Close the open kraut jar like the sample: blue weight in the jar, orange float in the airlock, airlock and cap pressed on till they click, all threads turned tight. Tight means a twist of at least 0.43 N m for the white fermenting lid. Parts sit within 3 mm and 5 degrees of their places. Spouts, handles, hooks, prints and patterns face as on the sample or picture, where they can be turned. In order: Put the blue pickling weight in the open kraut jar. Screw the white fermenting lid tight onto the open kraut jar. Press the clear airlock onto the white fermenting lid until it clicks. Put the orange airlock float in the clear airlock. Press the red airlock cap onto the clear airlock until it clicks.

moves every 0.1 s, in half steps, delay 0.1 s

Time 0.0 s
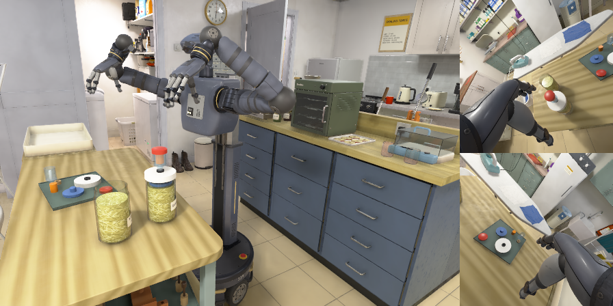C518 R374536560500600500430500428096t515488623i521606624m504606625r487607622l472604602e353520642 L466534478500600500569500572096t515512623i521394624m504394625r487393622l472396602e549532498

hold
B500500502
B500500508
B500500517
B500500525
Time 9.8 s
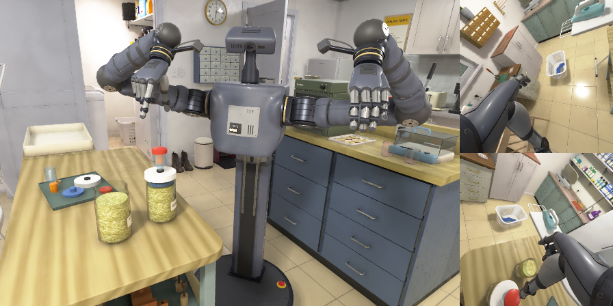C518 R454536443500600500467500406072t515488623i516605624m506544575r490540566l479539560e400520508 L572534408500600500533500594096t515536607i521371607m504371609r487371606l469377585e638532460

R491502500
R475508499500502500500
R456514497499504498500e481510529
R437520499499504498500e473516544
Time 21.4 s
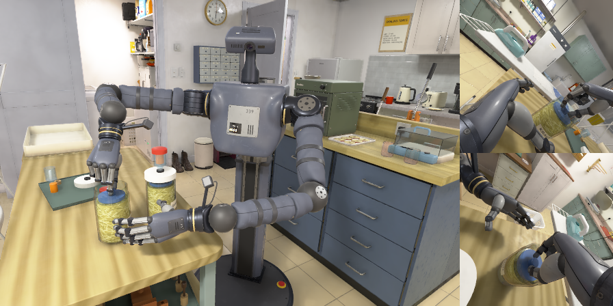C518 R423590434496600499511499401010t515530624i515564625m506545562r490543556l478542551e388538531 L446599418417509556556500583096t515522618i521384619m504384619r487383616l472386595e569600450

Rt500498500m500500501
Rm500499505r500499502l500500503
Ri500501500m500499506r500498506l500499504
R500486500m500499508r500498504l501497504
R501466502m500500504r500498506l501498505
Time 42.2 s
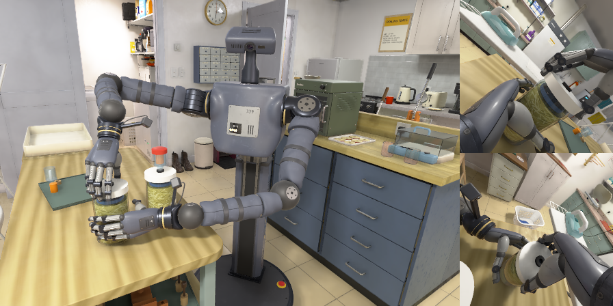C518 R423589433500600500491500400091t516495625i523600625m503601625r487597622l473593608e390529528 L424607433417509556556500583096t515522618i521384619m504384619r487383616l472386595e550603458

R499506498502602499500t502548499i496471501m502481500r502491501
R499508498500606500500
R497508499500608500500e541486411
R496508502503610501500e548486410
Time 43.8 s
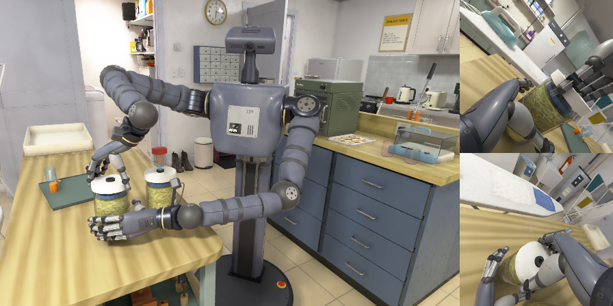C518 R422585433500600500401500512091t518494625i521600625m503601625r487596622l473593608e408520498 L424607433417509556556500583096t515522618i521384619m504384619r487383616l472386595e550603458

R501490502498418501500t498548499i497472501r503492500e462498559
R504490503498420501500e463500560
R505490502498436501500e471502550
R505490502500454500500e480504536
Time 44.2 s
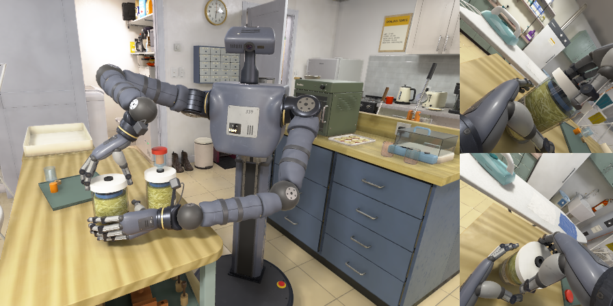C518 R422585433500600500413500451091t517494625i521600625m503601625r487596622l473593608e398520512 L423607433417509556556500583096t515522618i521384619m504384619r487383616l472386595e550603458

R504490500500474500500e490502520
R503490501t497548499e497500508
Re501498502
hold
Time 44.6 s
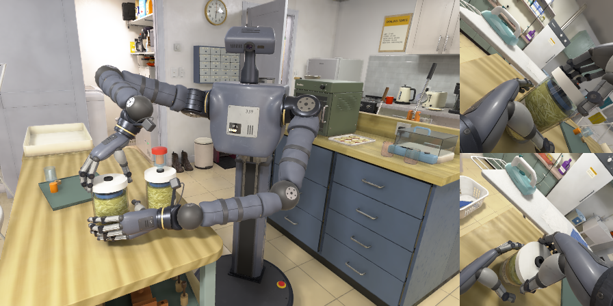C518 R423585433500600500422500438091t516494625i521600625m503601625r487597622l473593608e397520514 L423607433417509556556500583096t515522618i521384619m504384619r487383616l472386595e550603458

hold
hold
R504488503
hold
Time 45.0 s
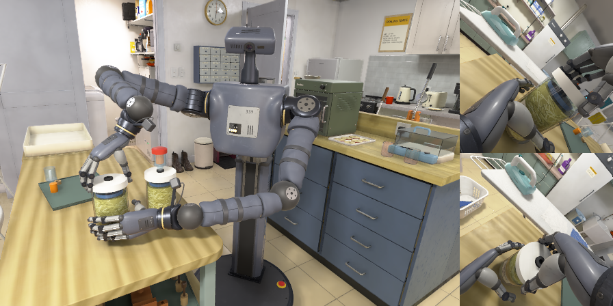C518 R423585433500600500421500438091t515494625i521599625m503601625r487597622l473593608e397521514 L424607433417509556556500583096t515522618i521384619m504384619r487383616l472386595e550603458

hold
R502490504
hold
hold
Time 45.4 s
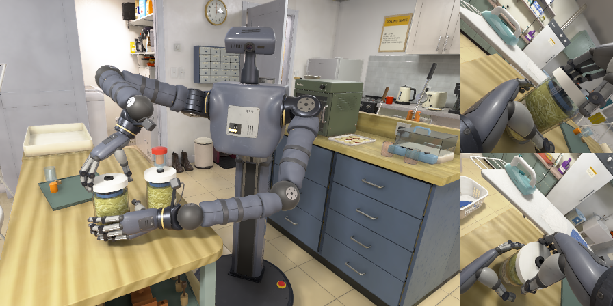C518 R423585433500600500421500438091t515494625i521599625m503601625r487597622l473593608e397521514 L424607433417509556556500583096t515522618i521384619m504384619r487383616l472386595e550603458

Rt500548499r502491501
Lt500498501i500505503m500502502r500503502l500502502
Lt500495503i500507504m500505503r500505503l500504504
Li500508504m500505503r500505503
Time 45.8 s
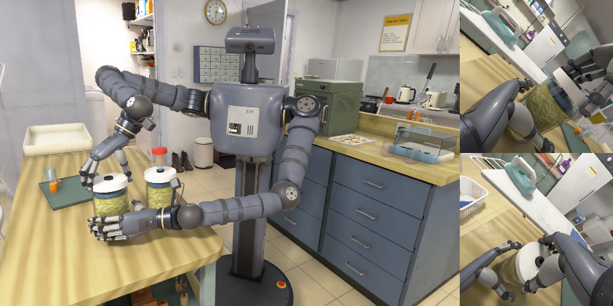C518 R423585433500600500421500438091t515494625i521599625m503601625r487597622l473593608e397521515 L424607433417509556556500583096t515522618i521385619m504384620r487384616l472386595e550603458

Li500508504m500505503r500505503l500504503
Lt500496502i500506503m500505503r500505503l500504503
Lt500496503m500505503r500505502l500507505
Lt500496502i500504501m500505501r500506501
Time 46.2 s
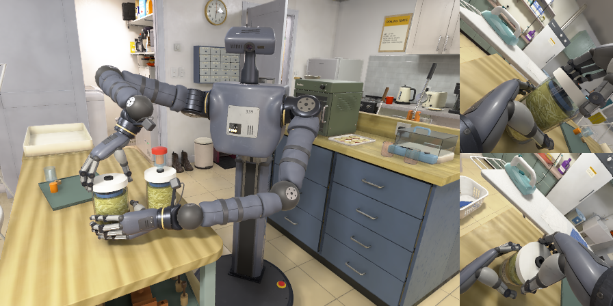C518 R423585433500600500421500438091t515494625i521599625m503601625r487597622l473593608e397521515 L424607433417509556556500583096t515516621i521395624m504391624r488391621l472393600e550603458

Rt501547499r502492501 Lt500496502i500501501m500505501r500505500l500505503
Lt500496502i500499500m500505500r500506500
Lm500506500r500506500
Lt500497501m500505500r500506500l500502501
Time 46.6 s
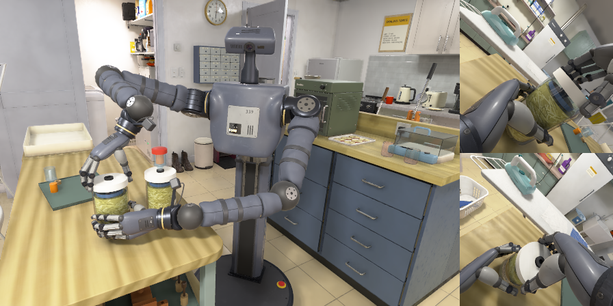C518 R423585433500600500421500438091t515494625i521599625m503601626r487597622l473593608e397521515 L424607433417509556556499583096t515512623i521397625m504397625r488398621l472398604e550603458

Lt500494501m500505500r500506500l500502501
Lt500493501m500501500r500501500
Lt500494501i500504501m500502500r500502501l501504502
Lt500476503i500514503m500507500r500505501
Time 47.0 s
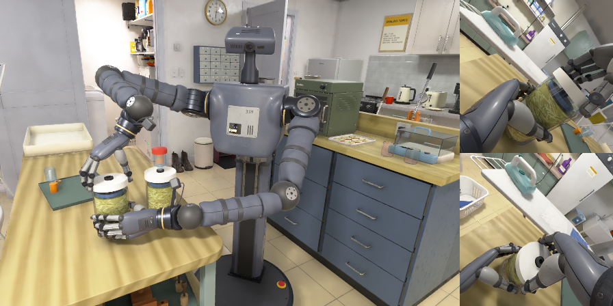C518 R423585433500600500421501438091t515494625i521599625m503601626r487597622l473593608e397521514 L424607433417509556556500583094t515507624i521396625m504401625r487402621l472400605e550603458

Lt501458501i499523504m500514500r500508501
Lt502449498i499525503m500516500r500509501
R504492503501512502500 L501496502
R504492503501528502500 L502492504501500502500t502450496i500525502m500517500r501510501l500501500
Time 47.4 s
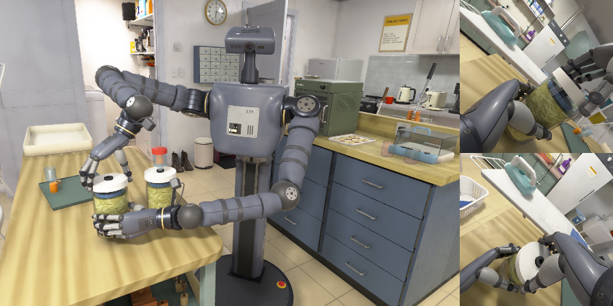C518 R423585433500600500421500439091t515494625i521599625m503601626r487597622l473593608e397520514 L424607433418509556556500583088t515504625i520401626m504401625r487402621l473404607e550603458

R503494501502532504500 L502490504504500503500
R503496501504528503500 L499488503
R502496504503526501500e518492473
R502496504501524502500 L499490503501498502500
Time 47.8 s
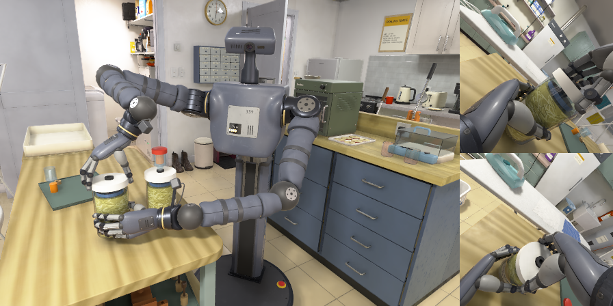C518 R423585433499600502411500455091t515494625i521599625m503601626r487597622l473593608e400520509 L424606433418507556556499583088t513504625i520402626m503401625r487402621l473405606e550603458

R502498504501520502500
R504498503500516500500 Lt506450496i500523502
R504496503500516500500
R502498504500514500500
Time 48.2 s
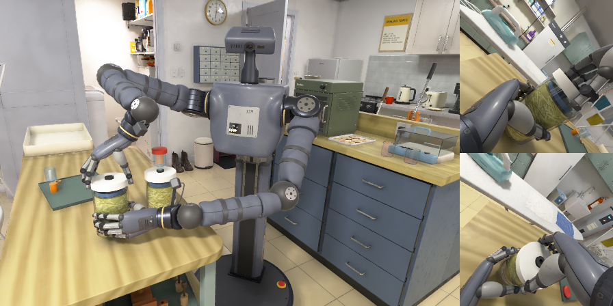C518 R423584433499600502405500469091t515494625i521599625m503601626r487597622l473593608e402519506 L423606433417507556556499583088t512504625i520402626m503402625r487402621l472404606e550603459

R502498504500514500500 L501492502
R502498504500514500500 Lt508450496r501510501l499501501
R504498503502516499500
R504498503500516500500
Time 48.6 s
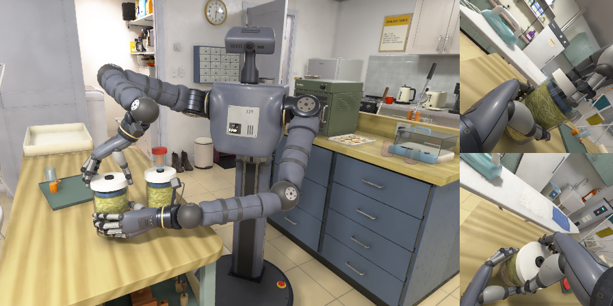C518 R422584433499600502402500480091t515494625i521599625m503601626r487597622l473593608e404519503 L423606433417507556556499583088t512504625i520402626m503402625r487402621l472404607e550603459

R504498503500514500500
R504498503500514500500 Ll500503501
R502498504500514500500t502546499r503493500e510498488
R504498503500514500500 Lt509450496r501509501
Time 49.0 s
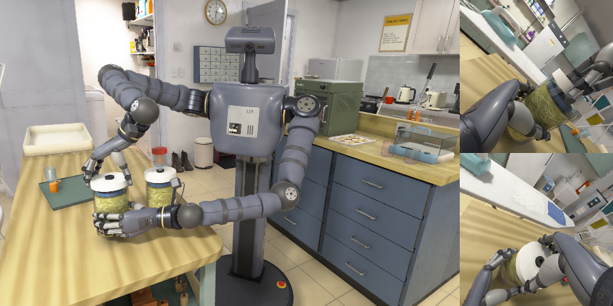C518 R422584433500600502400500490091t515494625i521600625m503601626r487597622l473593608e405519501 L423606433417507556556499583088t512505624i520402626m503402625r487402621l472405607e550604459

R504498503500510500500 Ll500499500
hold
Rr502491501
Lt510450496i501522502l501501500
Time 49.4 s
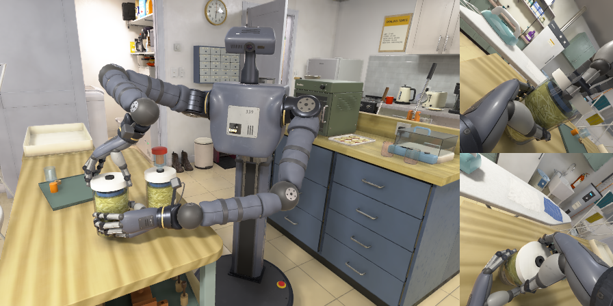C518 R422584433500600502400500496091t516495625i521600625m504601626r488597622l473593608e406519500 L423606433417507556556499583088t513505624i520402626m503402625r487402621l472405607e550604459

hold
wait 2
R504498503502506499500
R502498504502512499500 L501494502502500499500r500509501l499500500
R504498503503514501500 L501494502504500500500
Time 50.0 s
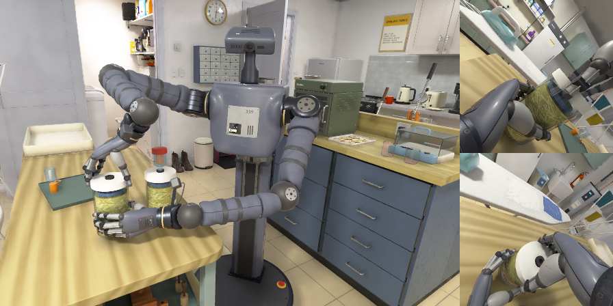C518 R422584433500600503400500498091t516495625i521600625m504601626r488597622l473593608e406519500 L423606433417506556556499583088t513505625i520402626m503402625r487402621l472405607e550604459

R504498503503514501500t499546499r502492501 L501494502t511450496
R504498503502514499500
R502498504500516500500
R504498503500516500500
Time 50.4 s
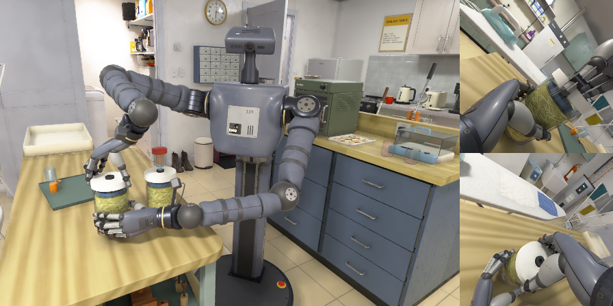C518 R422584433500600504400500508091t516495625i521600625m504601626r488597622l473593608e408520498 L423606433417505556556498583088t513505625i520402626m503402625r486402622l472405607e550604459

R504498503500514500500
R504500503500514500500
R504500503500514500500e507498492
R502498504500516500500
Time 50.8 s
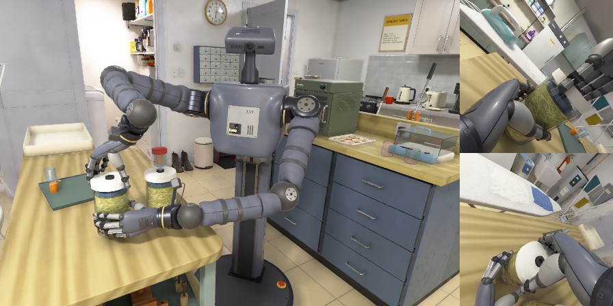C518 R422584433501600504402500519091t516495625i521600625m504601626r488597622l473593608e409520496 L423606433417506556556498583088t513505625i520402626m503402625r486402622l471405607e550604459

R504498505500514500500e510492493
R504500505500510500500
hold
Rt498545500m502481500r502493500
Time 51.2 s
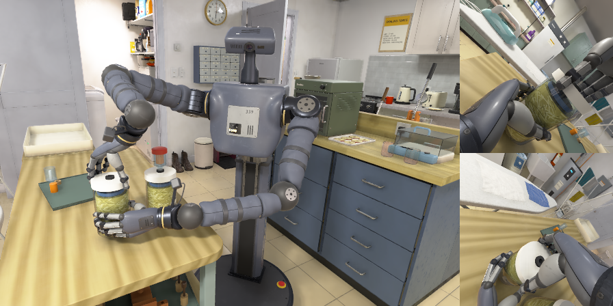C518 R422584433501600504404500527091t516495625i521600625m504601626r488597622l473593608e411519494 L424606434417505556556498583088t513505625i520402626m503402625r486402622l471405607e550604459

hold
L501498502500500500500
hold
hold
hold
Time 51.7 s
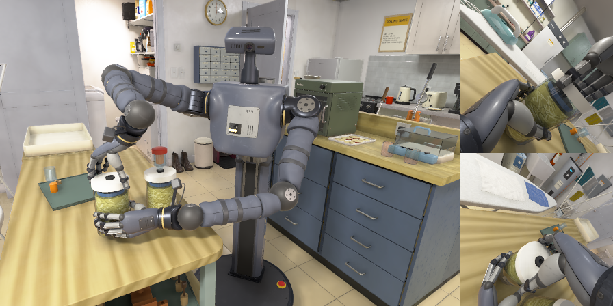C518 R422585433501600504404500527091t516494625i521600625m504601626r488597622l473593608e411519494 L424606434417506556556499583088t514505625i520402626m503402625r486402622l472405607e550604460

Lt510452497i500520502l501502501
Lt505477502i500510502m500507500r500504501l501500500
Lt500501500i500500501m500499500r500499500l500499500
Lt500501500i500498500m500498500r500498500l499498499
Lt502502500i501498500m500497500r500497500l500498499
L504502503t503501500i501497499m500496500r500496500l500497498
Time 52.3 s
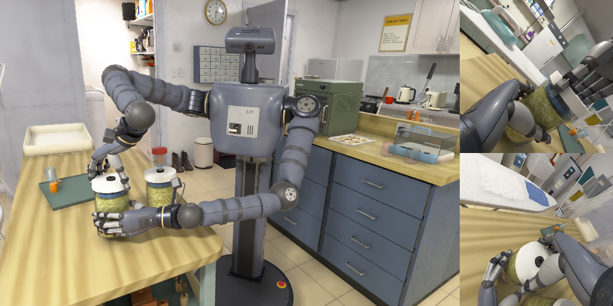C518 R422586434501600505404500527092t516494625i521600625m504601626r488597622l473593608e411520494 L423605433417505556556499583095t512509624i519399626m503400625r486400622l472405607e550604459

Lt503505498i501491496m500490498r500489498l500490495
Lt503514494i501489494m501487496r501486495l499483490
Lt502513493i502483489l500486491
Lt500507496i501491495m501494497l500493495
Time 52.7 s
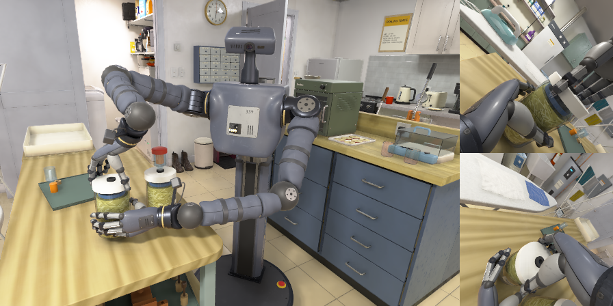C518 R422586434501600504404500527092t515494625i521599625m504601626r488597622l473593608e411520494 L423605434417505556556499583096t515518620i520391623m503389623r486388619l472394601e550604459

Lt500500499i501497498l500496497
R501496502 Lt502498501i500502502r501500500
R501506502 Lt501499501
R501512502502500499500 Lt501500500
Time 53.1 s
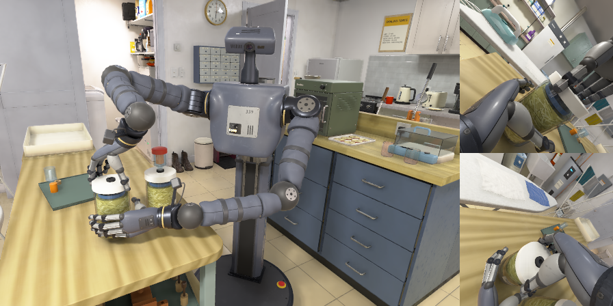C518 R422586433501600504404500527092t515494625i521599625m504601626r488597622l473593608e411520494 L424606434417505556556498583096t517520618i521386619m504385621r487385617l472390598e550604459

R501508502 Lt498500500
R503504501
R504504503
R504506503
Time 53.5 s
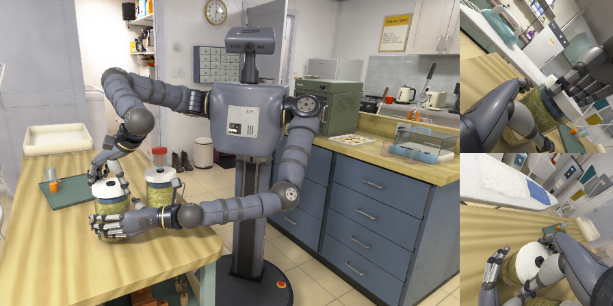C518 R422589433502600505404500527092t515494625i521599625m504601626r488597622l473593608e411522494 L424606434417506556556498583096t515520619i521386619m504385621r488385617l472389598e550604459

hold
Rt500545500m501481500r502492501
hold
Rt500543501i498473502m501482500
R501512502500500500500t499520503i498487502m501491501r501496500l500501500 L498498501
Rt500499500i500501500m501500500r500500499 L497496499
R500510504497500499500t500498499i500501500m500502500r500502500l500501499 L497498499502500499500
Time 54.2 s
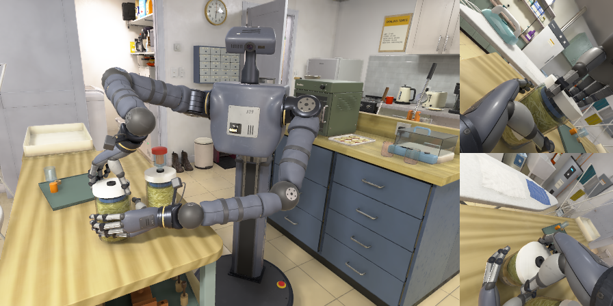C518 R422589434501600504404500527093t515493624i521600625m504601626r488597622l472594608e411522494 L424605434417505556556499583096t515520619i521386619m504385621r488385617l472389598e550604459

R500512509492500502500t500498499i500503500m500503500r500503500l500502499
R500504509492490502500t500497498m500504500l500504498 L497502499499500498500
R500492509496476502500t499491495i500510496m500509496r500512497l500509496 L498500501
R500488504500456500500t498489494i499511495r500512497l500512494 L499500503497498499500
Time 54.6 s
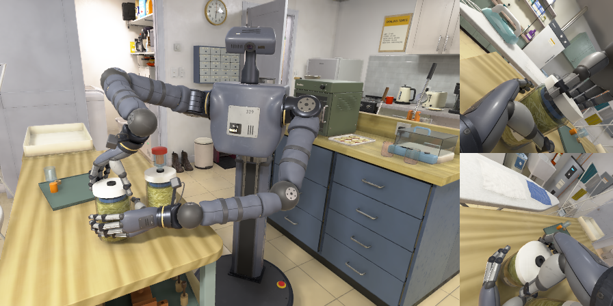C518 R422590434500600500403500525096t516489623i521604624m504604626r487600622l472596607e409522496 L423606434417506556556498583096t515520619i521386619m504385621r488385617l472389598e550603458

R503494501500438500500t499492496i500508496r500510497e475486539 L501500502497498499500
R502498499500428500500t500499500i500502499 L500502500497500499500
R502500499500424500500t501503502m500501500r500502499l500504497
R500500500500434500500i500499500 L499502503499500498500
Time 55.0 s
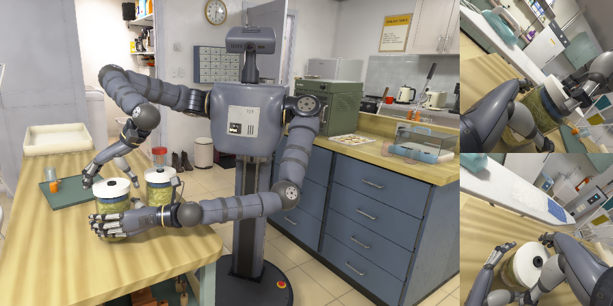C518 R423589435500600500401500484096t514479618i521613620m504612622r487612619l473606601e404520503 L423606434417507556556499583096t515520619i521386619m504385621r488385617l472389598e550603458

R500500500500450500500i500499500l499504497e476500543
R502498499500470500500l499503498 L500500500
R502498499498486501500t500499500
hold
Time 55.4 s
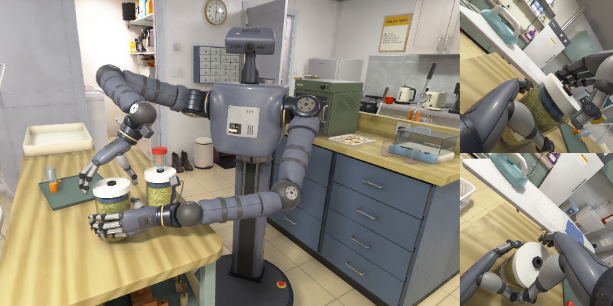C518 R423588435500600500415500448096t515483620i521612620m504613622r487613618l473607600e398520512 L423606434417508555556499583096t515520619i521386619m504385621r488385617l472389598e550603457

Rl499503498
hold
hold
hold
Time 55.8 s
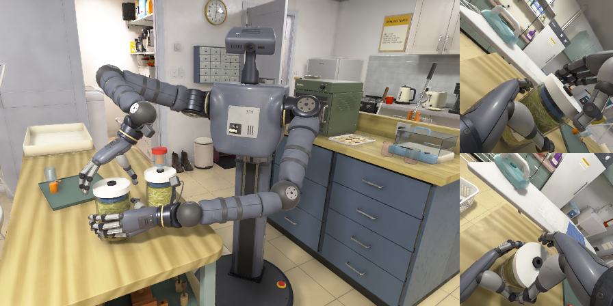C518 R422589435500600499416499446096t515481620i521612620m504613622r487613618l472610598e398520512 L423606434417508556556499583096t515520619i521386619m504385621r488385617l472389598e550603458

R501502497
Rl500499500
R500502500
hold
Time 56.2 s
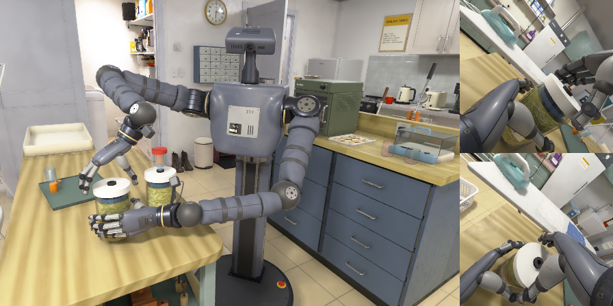C518 R423589434500600500415499447096t515481620i521612620m504613622r487613618l472609598e398520512 L423606434417508556556499583096t515520619i521386619m504385621r488385617l472389598e550603458

hold
Rt500505503i500496503m500495503r500495503l500495504
Rt500506503
Rt500507503i500494503m500495503r500495503
Rt500507502i500492503m500494501r500494501l501496502
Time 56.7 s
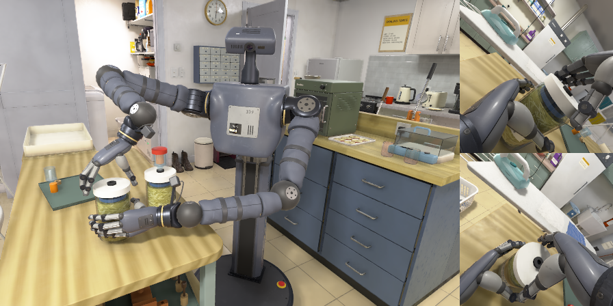C518 R423589434500600500415499447096t515485622i521609623m504608625r487609621l471605601e398520512 L423606434417508556556499583096t515520619i521386619m504385621r488385617l472389598e550603458

Rt500502500m500494500r500494500
Rm500495500r500495500
Rt500498499m500494500r500495500l500501500
Rt500498499i500499500m500494500r500494500
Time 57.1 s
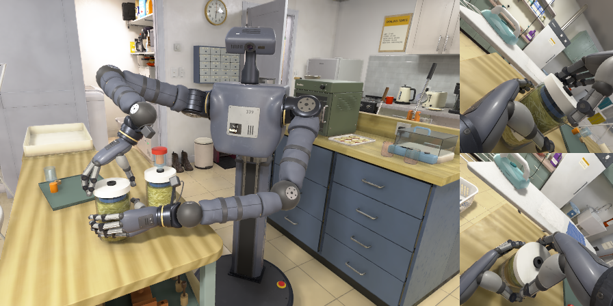C518 R422589434500600499415499447096t515488622i521603625m504602625r487602621l472602603e398520512 L423606434417508556556499583096t515520619i521386619m504385621r488385617l472389598e550603458

Rm500495500
Rt500499500m500495500r500495500l500498501
Rt500509503i500494502m500497501l500493504
Rt500528504i499484503m500492500l500492504
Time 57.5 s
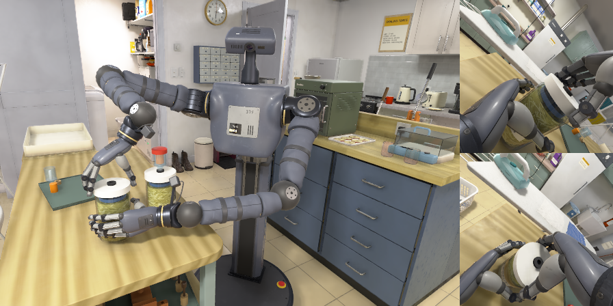C518 R422589434500600500415499447096t515486622i521602625m504598625r488596621l472603603e398520512 L423606434417508556556499583096t515520619i521386619m504385621r488385617l472389598e550603458

Rt501546502i499475504m500487500
Rt502548500i499474503m500485500
R498500501t501549500i499472501m501478498r500497500l500497501
R498494501t501550500i499469500r500492501l500496502
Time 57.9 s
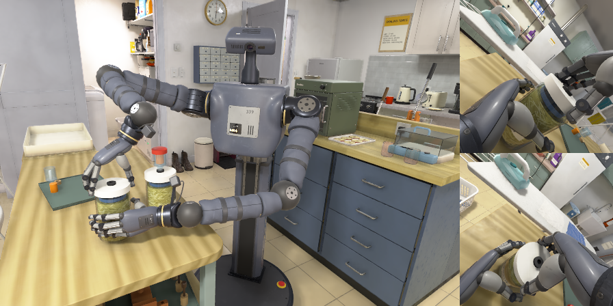C518 R423589434499600499416499446092t516492624i522600626m503598625r487595621l472595607e398520512 L423606434417508555556499583096t515520619i521386619m504385621r488385617l472389598e550603458

R498486501
R500476500i498474500
R502470499
R504472500497500499500
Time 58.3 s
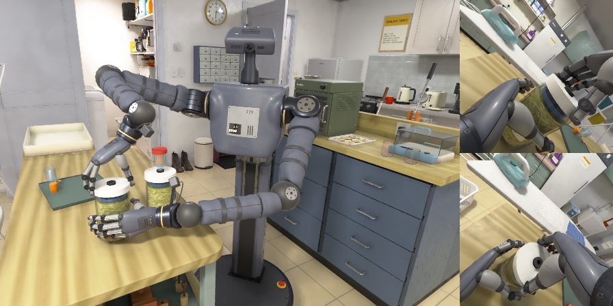C518 R422588435500600501415500447090t516491624i522595626m504597626r487592622l472591608e398520513 L423606434417508556556499583096t515520619i521386619m504385621r488385617l472389598e550603457

hold
R503482501500500500500
hold
hold
